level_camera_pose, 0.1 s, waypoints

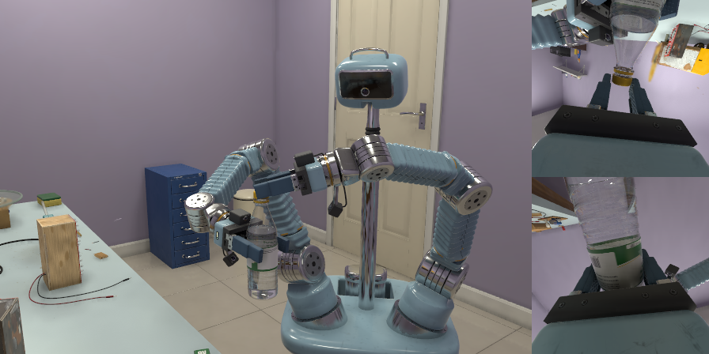R 6 332 877, 70 14 -70, 71 0 70, 64. L -10 211 895, -97 26 1, 0 0 -100, 34. Camera 463, 0 21 98, 100 1 0
R502583469570514430571500570064 L497553474403526501500500400034

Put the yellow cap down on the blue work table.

R502583469569514429571501570060 L497553474403526500500500400027
